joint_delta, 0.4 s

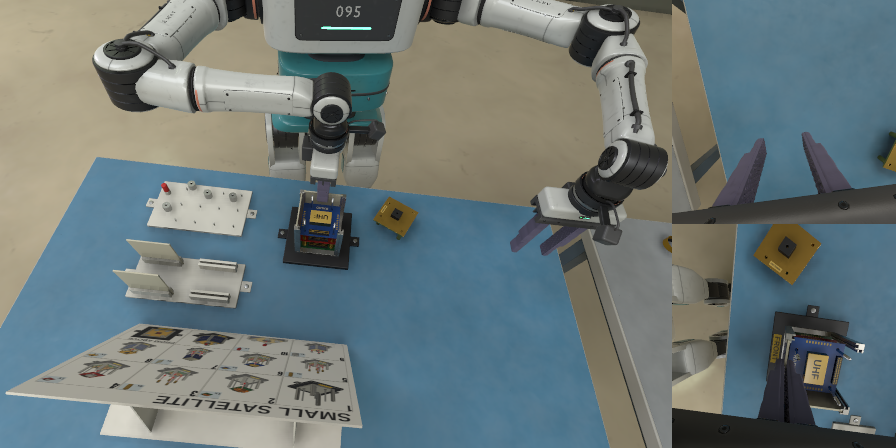R joints 94 25 -92 110 -87 89 6, 388 -60 966, 0 0 -100, 98 -20 0, 2. L joints 104 45 -107 70 101 -87 11, 559 349 989, 0 0 -100, -20 -98 0, 52. Torso joints 388. Base. Camera 834 -138 1603, -50 13 -86, 12 99 8

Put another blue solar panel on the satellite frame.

R495500496501494496501515 B500500500
